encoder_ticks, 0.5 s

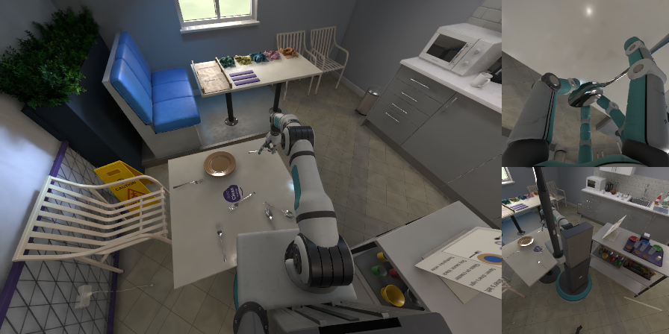R joints 3 75 48 0 57 -1, 771 -33 89, 0 0 -100, 100 -4 0, 38, tips 0 -27 147, 90 -29 145, 16 22 147, -15 21 146, -98 -32 141. Torso joints 751. Base. Head -5 54. Camera 17 180 947, 58 -5 -81, -9 -100 0
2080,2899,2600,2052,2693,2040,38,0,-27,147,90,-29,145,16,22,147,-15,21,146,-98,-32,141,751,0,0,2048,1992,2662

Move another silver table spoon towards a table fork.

2040,2743,2816,2044,2632,2067,23,0,-20,143,89,-29,145,14,16,144,-13,17,144,-100,-33,140,751,0,0,2048,1991,2662
